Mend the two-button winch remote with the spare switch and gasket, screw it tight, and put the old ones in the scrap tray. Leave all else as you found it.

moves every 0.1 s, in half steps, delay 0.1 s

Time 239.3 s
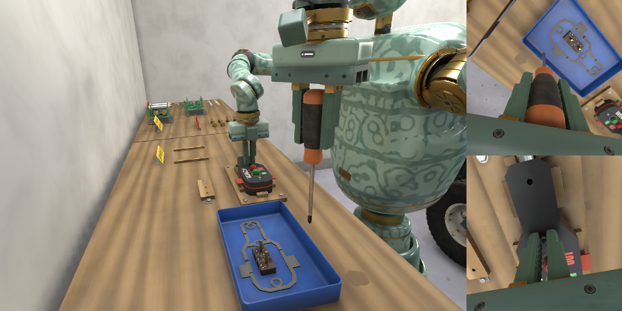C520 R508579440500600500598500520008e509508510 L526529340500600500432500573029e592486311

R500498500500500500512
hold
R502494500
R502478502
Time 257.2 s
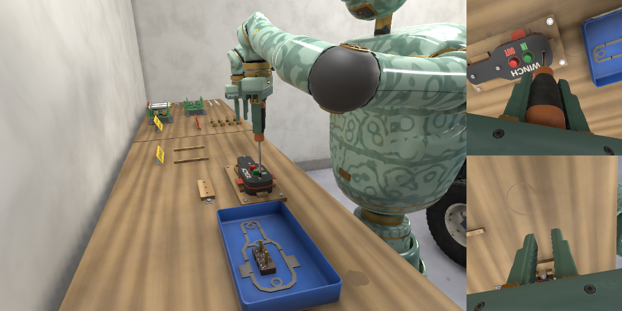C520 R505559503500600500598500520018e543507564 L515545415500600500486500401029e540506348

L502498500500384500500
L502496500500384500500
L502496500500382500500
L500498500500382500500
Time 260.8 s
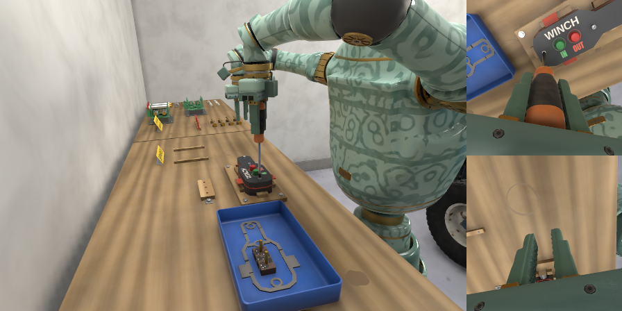C520 R505559503500600500598500520018e543507564 L515546416500600500568500574029e544490349

L504506499502622498500
L502506498500622498500
L502508498500622498500
L502508498500622498500
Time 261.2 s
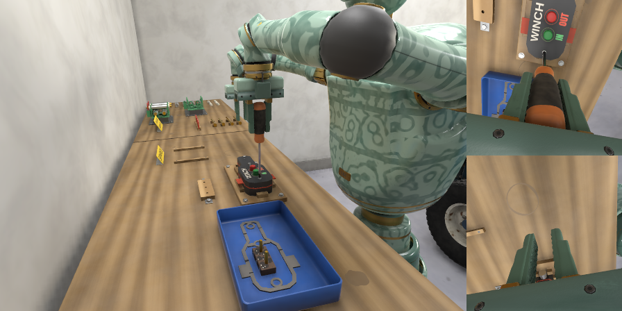C520 R505559503500600500598500520018e543507564 L515545415500600500600500496029e541501348

L502508498500622498500e489560502
L502508498500622498500e488566510
L502508498500622498500e493548507
L502508498501622496500e498524502
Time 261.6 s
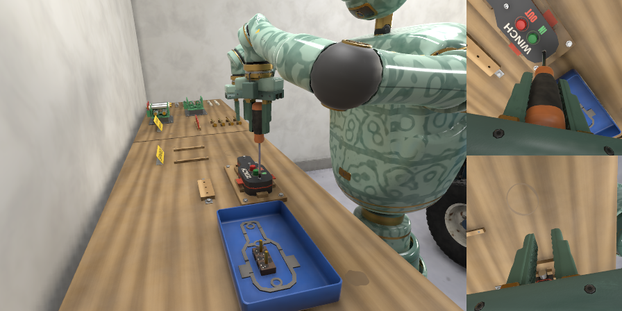C520 R505559503500600500598500520018e543507564 L515545415499600500560500420029e539511349

L502508498501622496500e500510498
L502508498501622496500e500508498
L500508498500620498500e500506498
L500506498500612498500e500504500
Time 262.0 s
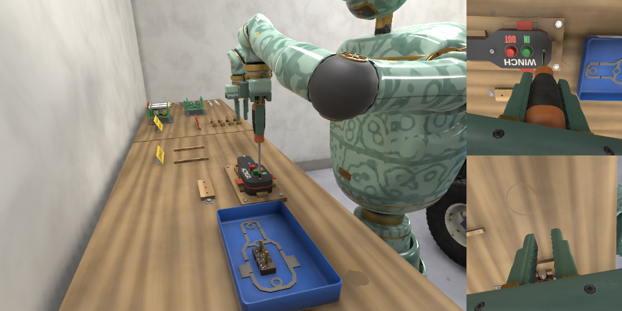C520 R506559503500600500598500520018e543507564 L515545415499600500477500403029e539512349

L500500498498566498500
L502494498498508498500
L502492498498448500500
L504494499498406500500
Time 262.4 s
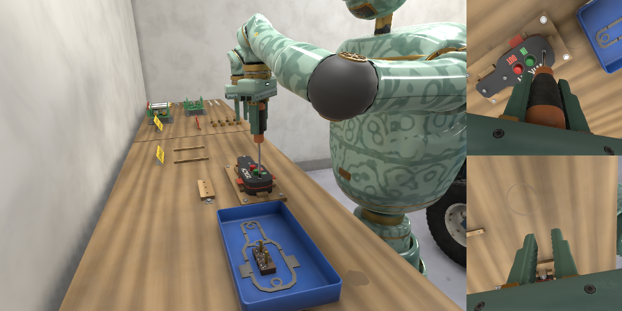C520 R505559503500600500598500520018e543507564 L515545415500600500449500414029e539509349

L502496498500386500500
L502498500500382502500
L502498500500382502500
L502498502500384500500e511462498
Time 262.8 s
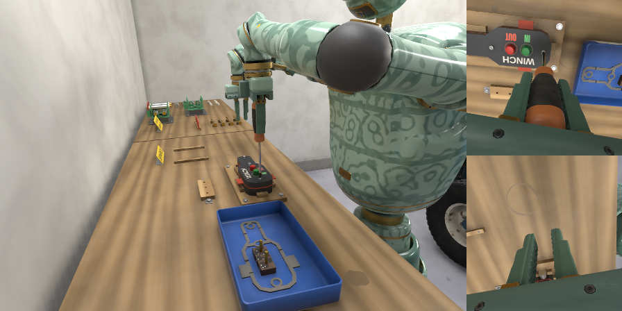C520 R505559503500600500598500520018e543507564 L515545415500600500529500404029e542498348

L502496502500384500500
L500498500500382500500
L500496500500382500500
L502496500500384500500
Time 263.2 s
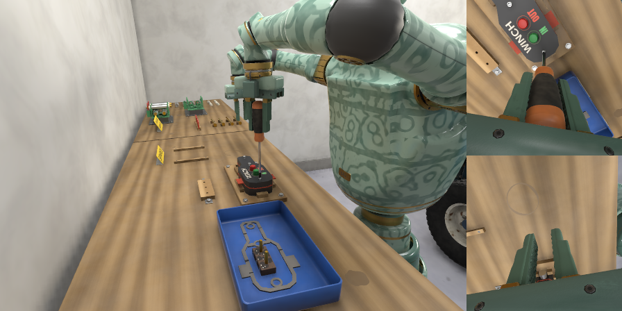C520 R505559503500600500598500520018e543507564 L515545415500600500591500459029e545488348

L502496502498384500500
L500498502498384500500
L500498502500382500500
L500498500500382502500
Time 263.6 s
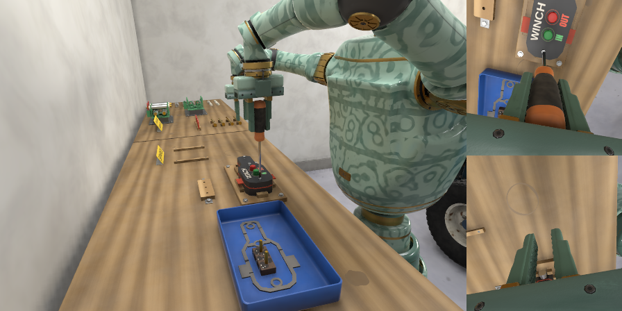C520 R505559503500600500598500520018e543507564 L515545416501600500590499543029e549478352

L500498500500384502500
L500496500500384500500
L500496500500384500500e514470519
L500498500500382500500e506486509
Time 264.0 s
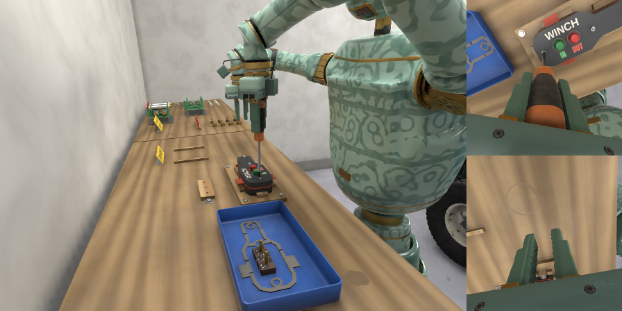C520 R505559503500600500598500520018e543507564 L515545416500600500526500597029e553469357

L500500498500382500500e500500498
L500500498500384500500e500500500
L500498498500384500500e502498500
L502498500500390500500
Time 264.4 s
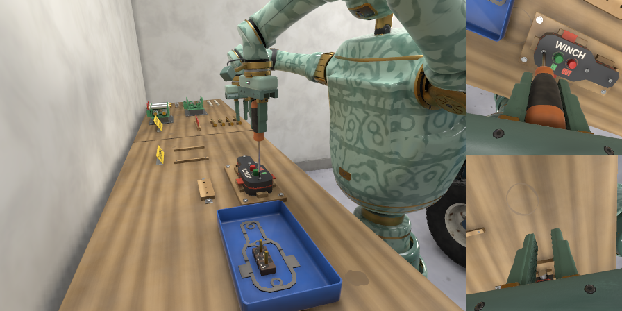C520 R505559503500600500598500520018e543507564 L515545415500600500444500583029e553468357

L502500500500430500500
L500502500
L500506498500496500500
L500510498
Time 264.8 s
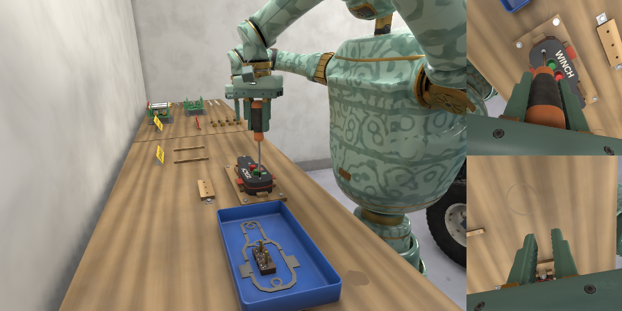C520 R505559503500600500598500520018e543507564 L515545415500600500415500553029e554466359

hold
hold
hold
L502504500500548500500
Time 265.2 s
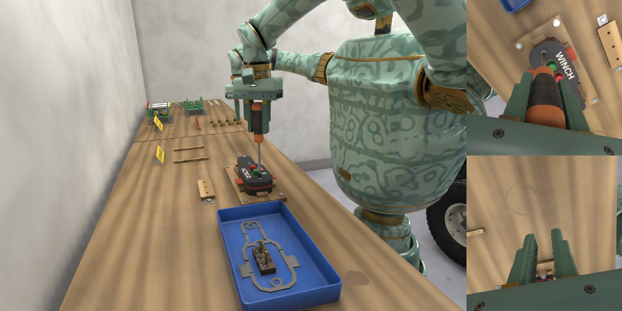C520 R506559503500600500598500520018e543507564 L515546415500600500415500553029e554466359

L502504500500598500500
L502504500502620500500
L500504500502620498500
L502506500502620498500
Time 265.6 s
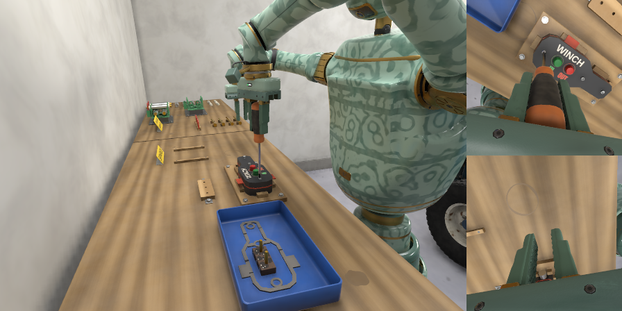C520 R505559503500600500598500520018e543507564 L515546415500600500465500594029e549475353

L502506500502622500500
L502506500502622500500
L502506500500622498500
L502506500500620498500
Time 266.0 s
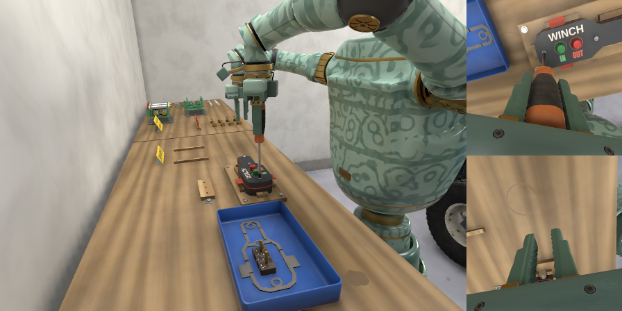C520 R506559503500600500598500520018e543507564 L515546416500600500550500587029e545486350

L502506498502622498500
L502506498502622498500
L502508498502622498500
L502508498500622498500e484562497
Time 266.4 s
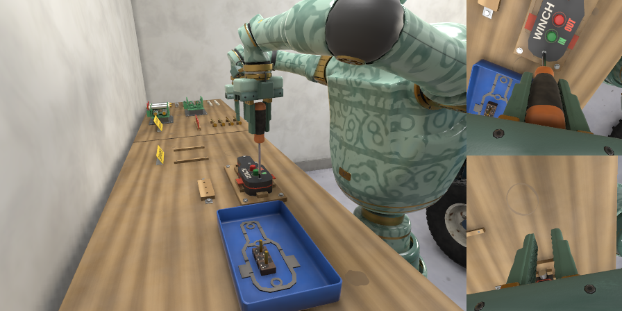C520 R505559503500600500598500520018e543507564 L515546415500600500598500517029e542496348

L502508498500622498500e486562499
L502508498500620498500e487562503
L502508498500620498500
L502508498500622498500
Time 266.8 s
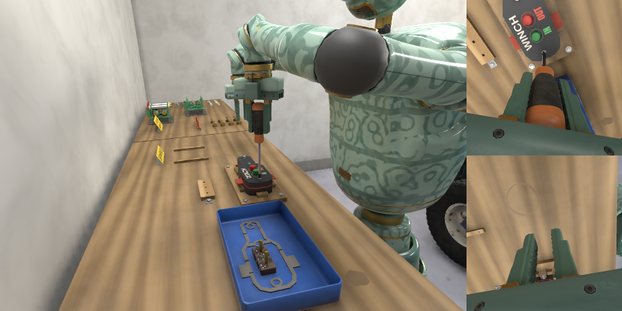C520 R505559503500600500598500520018e543507564 L515546415499600500577500436029e539508349

L502508498500622498500e493544507
L502508498501622496500e498524502
L500508498501622496500e500508498
L500508498500622498500e500508498
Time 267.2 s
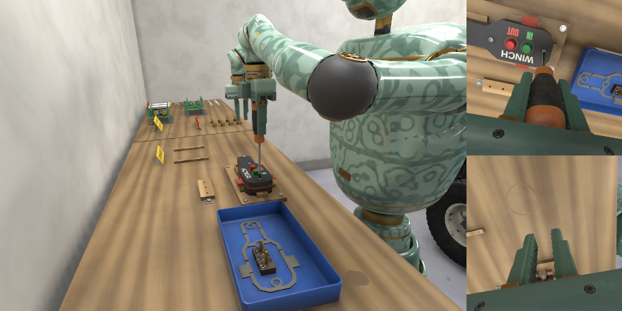C520 R505559503500600500598500520018e543507564 L515546415499600500499500400029e539512349

L502508498500612498500e500506498
L500502498500564498500
L502494498498508498500
L502494498498448498500
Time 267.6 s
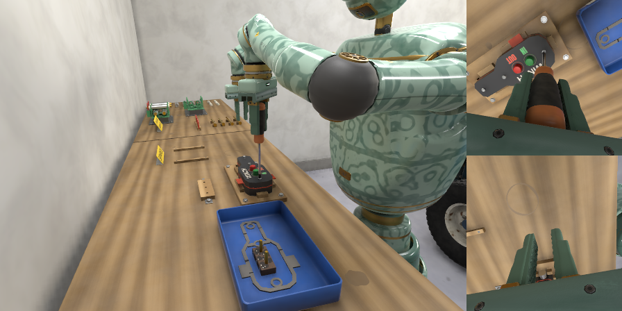C520 R505559503500600500598500520018e543507564 L515546415500600501443500418029e539512349

L502494498498406500500
L502496498500386502500
L502496500500384502500
L502498500500384500500e511456498
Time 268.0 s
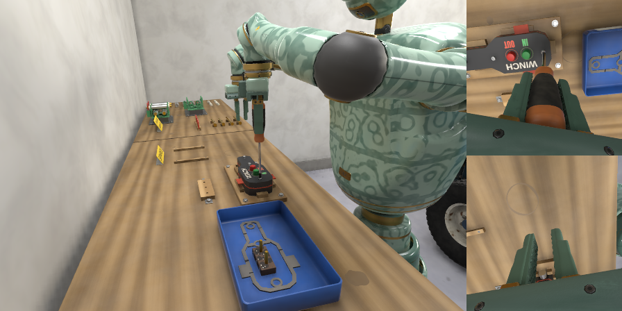C520 R505559503500600500598500520018e543507564 L515545415500600500508500400029e541501348

L502498500500384500500e510462500
L502498500500382500500
L502496502500382500500
L502498502498382500500
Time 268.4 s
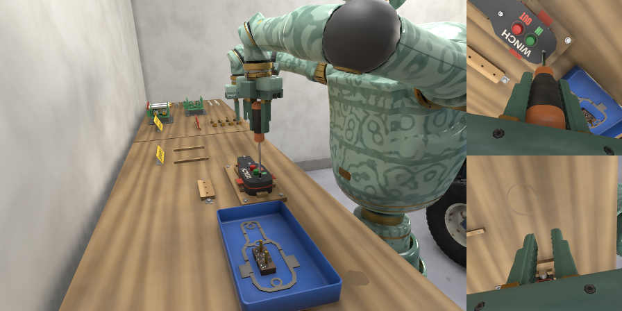C520 R505559503500600500598500520018e543507564 L515545415500600500581500441029e544491348

L500498502498384500500
L500498500500384500500
L500496500500384502500
L500496500500382502500
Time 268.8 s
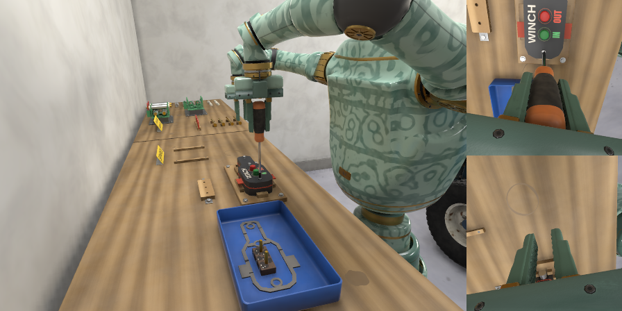C520 R505559503500600500598500520018e543507564 L515545415500600500597500522029e547481351

L500496502500382500500
L500498502500384500500
L500498500500384500500
L500498498500384500500e518468520
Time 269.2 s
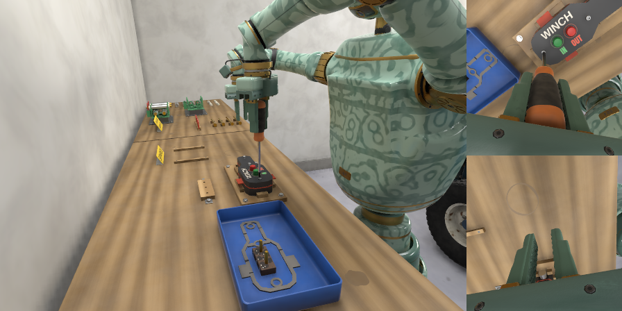C520 R505559503500600500598500520018e543507564 L515545416500600500546500589029e552471356

L500498498500384500500e508486510
L500498500500382500500e504496503
L500498500500382500500e500500500
L502498498500384500500e498502498
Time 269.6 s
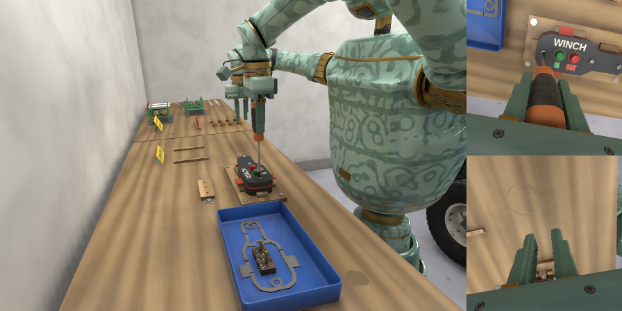C520 R505559503500600500598500520018e543507564 L515545415500600500463500593029e553469357

L502498498500392500500e502496502
L502502500500430500500
L500504500
L500506500
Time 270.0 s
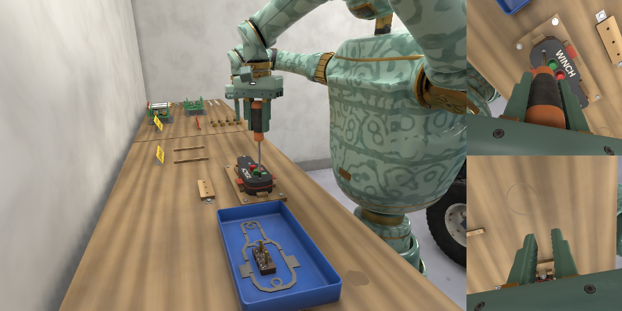C520 R505559503500600500598500520018e543507564 L515545415500600501415500553029e553468358

L502508498500500500500
L502506500
hold
hold
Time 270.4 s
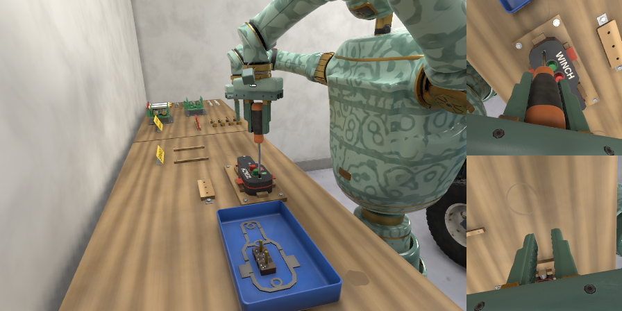C520 R506559503500600500598500520018e543507564 L515546415500600500415500553029e553468358

L500504500500548500500
L500504500500598500500
L500504500500618500500
L502506500502620500500
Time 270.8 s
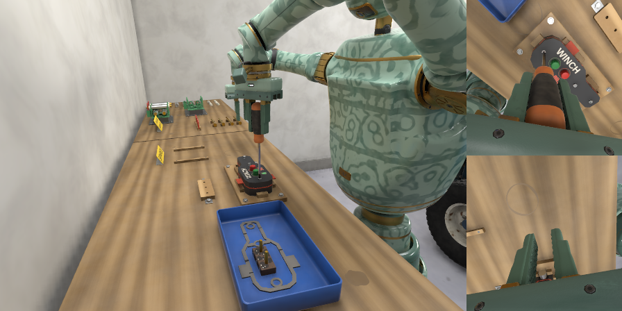C520 R506559503500600500598500520018e543507564 L515546415500600500446500584029e550474354

L502506500502622500500
L502506500502622498500
L502506500502620498500
L502506500502620498500
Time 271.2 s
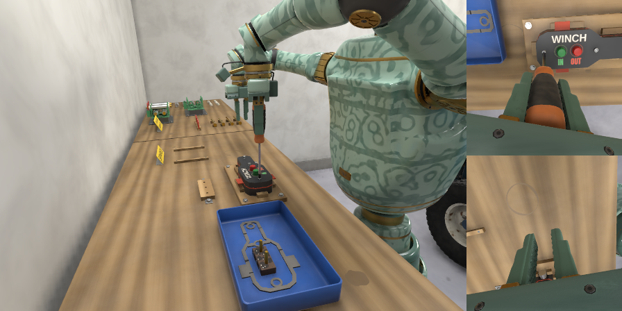C520 R505559503500600500598500520018e543507564 L515546416500600500530500595029e546485350

L502506500502622498500
L502506500500622498500
L502508498502622498500e484562490
L502508498502622498500e483568494
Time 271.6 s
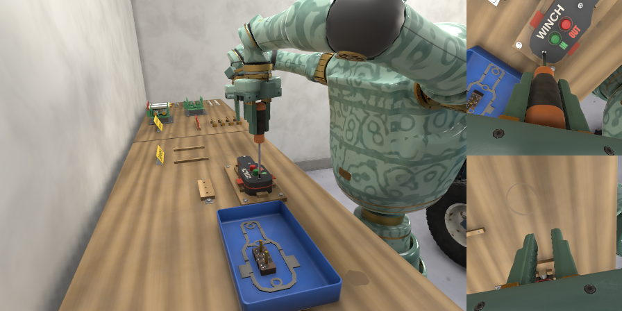C520 R505559503500600500598500520018e543507564 L515546416500600499592500538029e542495348

L502508498502622498500e487562495
L502508498500622498500e487560501
L502508498500622498500e489560502
L502508498500622498500e491556504
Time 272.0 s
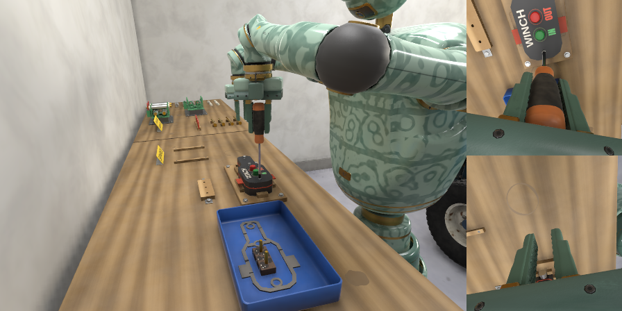C520 R506559503500600500598500520018e543507564 L515546415499600500589500453029e539507349

L502508498502622498500e493550507
L502508498502620498500e495532505
L502508498500620498500e498514502
L500508498500622498500e500506500
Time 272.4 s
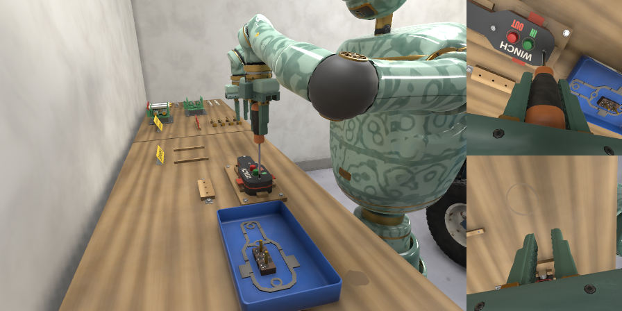C520 R506559503500600500598500520018e543507564 L515546415499600500521500402029e539512349

L500508498501622496500e500508500
L500508498500612498500e500504500
L502502498498566498500e500492500
L502494498498508498500
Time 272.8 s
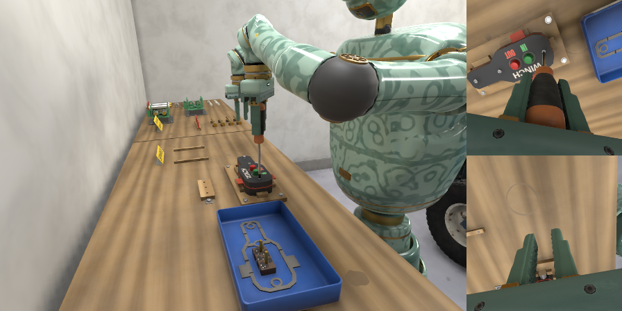C520 R506559503500600500598500520018e543507564 L515546415499600501444500417029e539512349

L502494498498448498500
L502494498500406500500
L502496498500386502500
L502496500498382502500
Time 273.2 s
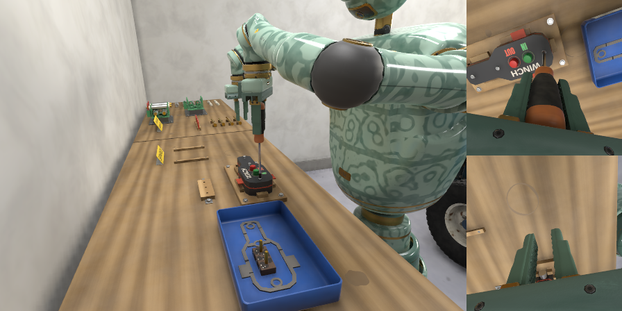C520 R505559503500600500598500520018e543507564 L515545415500600501485501401029e540503348

L502498502500382500500
L502498502500384500500e511464498
L502498500500384500500
L502498500500384500500
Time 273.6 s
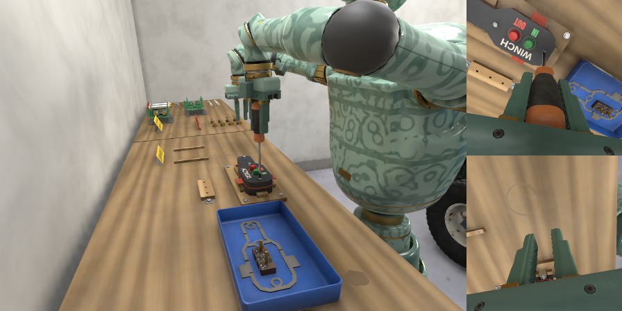C520 R505559503500600500598500520018e543507564 L515545415500600500566500425029e543494348

L502496502500382500500
L502496502500382500500
L500498500498382500500
L500498500498384500500
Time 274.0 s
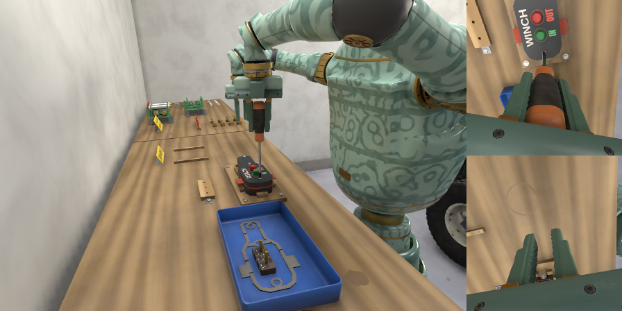C520 R505559503500600500598500520018e543507564 L515545416500600500600500501029e546483350

L500498502500384500500
L500496502500384502500
L500496500500382502500
L500496500500382500500
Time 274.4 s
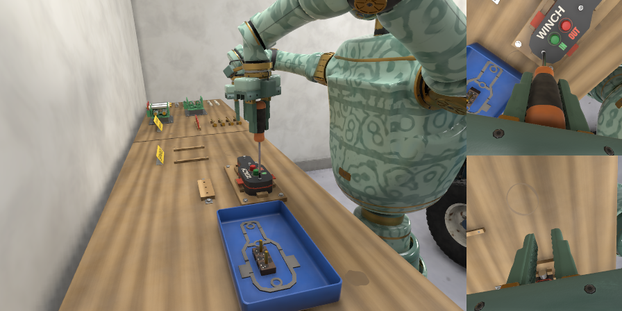C520 R505559503500600500598500520018e543507564 L515545416500600500564500577029e551473355

L500498500500384500500e514470521
L500498500500384500500e507488507
L500500498500384500500e502498500
L500500498500382500500e498504498
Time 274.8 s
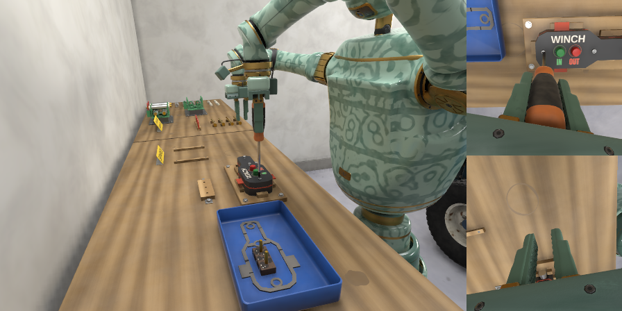C520 R505559503500600500598500520018e543507564 L515545416500600500484500599029e553469357

L500498498500382500500e502496502
L502498498500390500500e505490507
L502500500500430500500
L500504500
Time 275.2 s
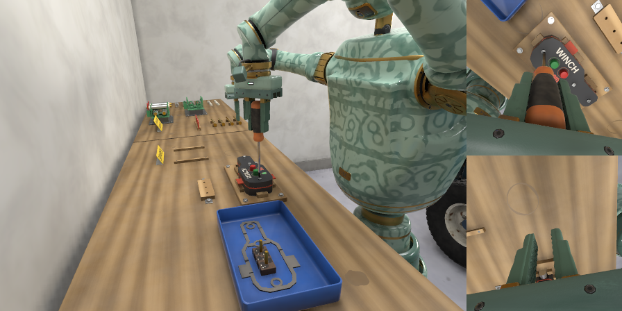C520 R505559503500600500598500520018e543507564 L515545415500600500418500557029e554467358

L500506500
L502508500
L502506500500500502500
hold
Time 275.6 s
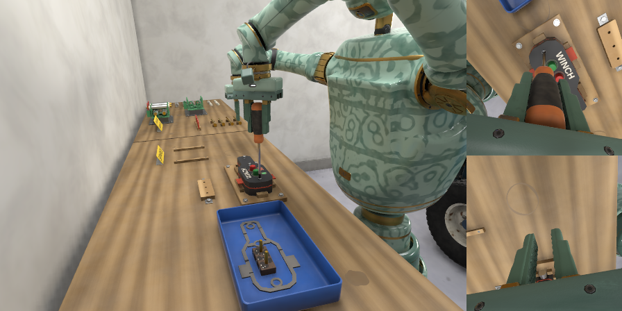C520 R505559503500600500598500520018e543507564 L515546415500600500415500553029e553467359

hold
hold
L500504500500526500500
L500504500500554500500
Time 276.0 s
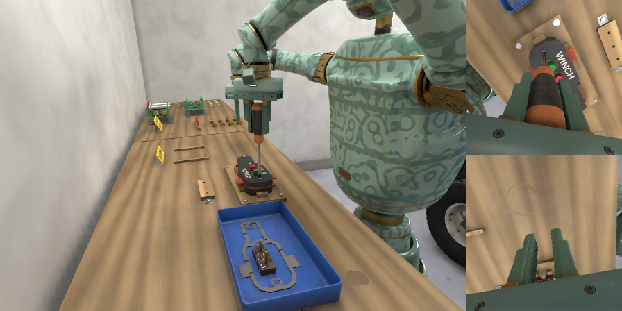C520 R506559503500600500598500520018e543507564 L515546415500600500416500554029e553468358

L500504500500566500500
L500504500502568500500
L500504500502566500500
L500504500502566500500
